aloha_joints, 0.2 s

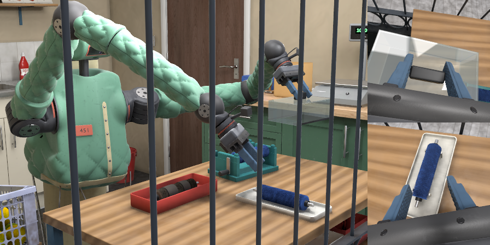R joints 135 -5 -146 84 -22 14 -3, 919 209 122, 50 46 -74, 68 -74 -1, 60. L joints 62 91 -34 118 -103 79 36, 654 618 252, 68 11 -72, 16 -99 0, 52. Torso joints 462. Base. Camera 2033 -665 522, -85 49 -20, 50 87 -1
[1.084, 1.581, -0.587, 2.056, -1.797, 1.387, 0.627, 0.47, 2.352, -0.088, -2.552, 1.467, -0.378, 0.236, -0.045, 0.55, 0.462, 0.000, 0.000, 0.000]

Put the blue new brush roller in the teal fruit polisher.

[1.086, 1.578, -0.585, 2.056, -1.796, 1.391, 0.627, 0.38, 2.340, -0.158, -2.570, 1.399, -0.681, 0.266, 0.400, 0.57, 0.461, 0.000, 0.000, 0.001]
